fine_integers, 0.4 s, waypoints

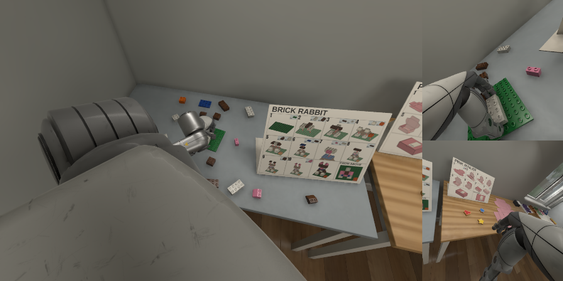R 588 -382 355, 0 0 -100, 100 -2 0, 104, tips 9 -10 133, 25 112 135, 7 113 135, -11 113 131. L 390 509 28, 1 -1 -100, -83 -55 0, 62, tips 12 -9 134, 26 -86 135, 7 -87 135, -11 -46 60. Base. Head 55 55. Camera 95 59 766, 33 47 -82, 82 -57 0
58824,-38172,35493,-22430,-21988,22,10370,873,-1018,13301,2488,11226,13491,651,11269,13534,-1137,11309,13134,39025,50936,2825,27590,-14813,193,6192,1175,-867,13360,2629,-8646,13533,730,-8712,13533,-1065,-4626,6010,0,0,0,9590,9607

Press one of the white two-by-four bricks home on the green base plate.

58825,-38176,35482,-22427,-21984,9,10370,873,-1021,13300,2491,11221,13493,655,11266,13535,-1140,11305,13136,39054,50822,4371,27591,-14813,192,7679,1075,-367,13360,2630,-9639,13533,732,-9700,13544,-1062,-4290,6785,4,-9,-2,9582,9606
